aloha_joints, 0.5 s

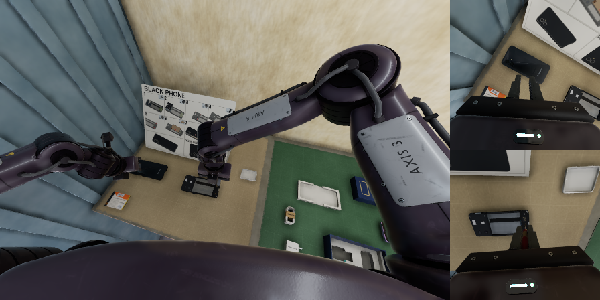R joints 104 -8 -126 92 -52 12 15, 395 69 916, 0 0 -100, -9 -100 0, 10. L joints 95 96 -114 130 -55 -31 -51, 402 383 971, 44 12 -89, 26 -97 0, 17. Torso joints 809. Base. Head 5 54. Camera 127 11 1510, 58 5 -81, 9 -100 0
[1.658, 1.682, -1.984, 2.266, -0.953, -0.542, -0.892, 0.16, 1.810, -0.140, -2.198, 1.608, -0.903, 0.214, 0.268, 0.10, 0.809, 0.000, 0.000, 0.000, 0.089, 0.942]

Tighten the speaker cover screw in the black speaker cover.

[1.657, 1.682, -1.986, 2.266, -0.950, -0.543, -0.894, 0.16, 1.804, -0.134, -2.204, 1.573, -0.906, 0.222, -0.851, 0.00, 0.809, 0.000, 0.000, 0.000, 0.091, 0.943]
